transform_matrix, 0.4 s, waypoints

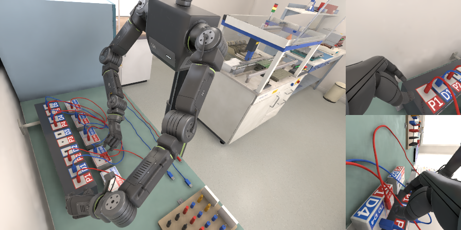R 431 107 76, 72 15 -68, -13 99 7, 10, tips 13 23 104, 13 56 105, 6 37 62, -9 34 55, -18 33 50. L 591 274 131, -16 -73 -67, -98 21 1, 13, tips 13 -21 104, 13 -58 106, 6 -37 62, -8 -33 56, -18 -32 50. Base. Camera 611 612 743, -56 -53 -64, -77 61 18
right matrix: -0.683 -0.131 0.719 0.431 -0.037 0.989 0.146 0.107 -0.730 0.073 -0.680 0.076; gripper: 0.010; thumb: 0.013 0.023 0.104; index: 0.013 0.056 0.105; middle: 0.006 0.037 0.062; ring: -0.009 0.034 0.055; little: -0.018 0.033 0.050
left matrix: -0.136 -0.978 -0.159 0.591 -0.655 0.209 -0.726 0.274 0.743 0.005 -0.669 0.131; gripper: 0.013; thumb: 0.013 -0.021 0.104; index: 0.013 -0.058 0.106; middle: 0.006 -0.037 0.062; ring: -0.008 -0.033 0.056; little: -0.018 -0.032 0.050
base: 0.000 0.000 0.000

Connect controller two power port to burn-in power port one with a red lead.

right matrix: -0.684 -0.131 0.718 0.431 -0.037 0.989 0.145 0.106 -0.729 0.073 -0.681 0.049; gripper: 0.011
left gripper: 0.014; index: 0.013 -0.057 0.106
